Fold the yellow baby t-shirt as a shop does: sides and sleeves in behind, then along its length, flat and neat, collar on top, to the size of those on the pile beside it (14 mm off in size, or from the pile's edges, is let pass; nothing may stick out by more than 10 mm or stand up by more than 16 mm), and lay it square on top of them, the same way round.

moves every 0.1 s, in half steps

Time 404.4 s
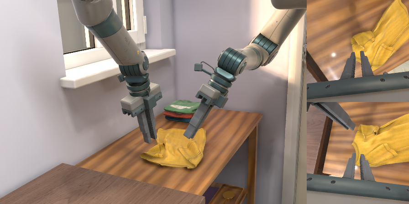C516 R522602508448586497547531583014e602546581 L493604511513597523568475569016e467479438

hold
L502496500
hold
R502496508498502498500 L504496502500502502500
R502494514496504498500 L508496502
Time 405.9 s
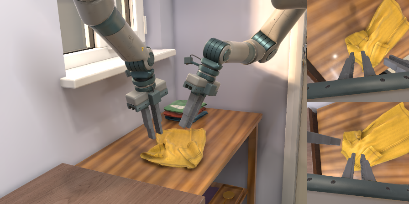C516 R521599525460592498568531567017e604544589 L497602514513597522574476563022e466480440

R492494560492524488500e497488520 L520492511502508502500
R492494562492526488506e497488520 L520492511502508502500
R492494562492526488500 L520494513500508502500
R492496564492528488500 L520496513500508502503
R490496566492528488500 L520496515500508502500
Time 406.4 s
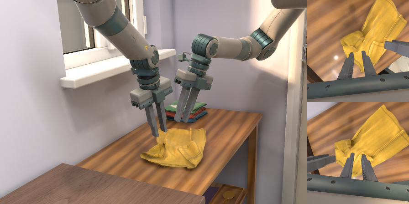C516 R519598536467594499580528553023e604542593 L500601517513597522577476559025e466481442

R490498566492528488500 L522496515502508502500
R488498566494528488503 L522496515502508502500
R488500564494530488500 L522498513502508504500
R486502564496530490500e488488510 L520498515500508504500
R484504564496530490500 L522500515500508504503
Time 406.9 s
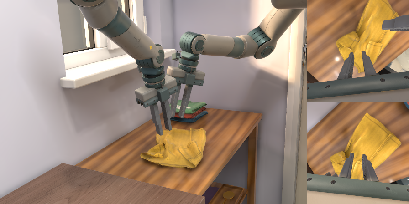C516 R515599551477597501592522532026e604541595 L504601520512597522582477553025e465483445

R484504566496530490500 L522500515500508502500
R484506564496530490500 L522500513500508502500
R484508562496530492503 L520500513500508502500
R484510558496528492500 L520502513500508504500
R484510556498528492500 L520502513498508504500
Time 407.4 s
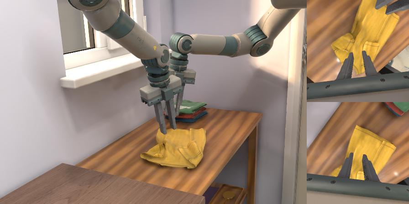C516 R511601564484599502598516511029e601539596 L508601523512597522585479548028e465485450

R484510554498526494500 L520502513498508504500
R482510554500526494500 L518502513498508502500
R485512552500524494500e478484501 L518502513498506502500
R485510548500524494500e476484501 L516504510498506502500
R487510542500522496500e478484501 L514504508498506504500
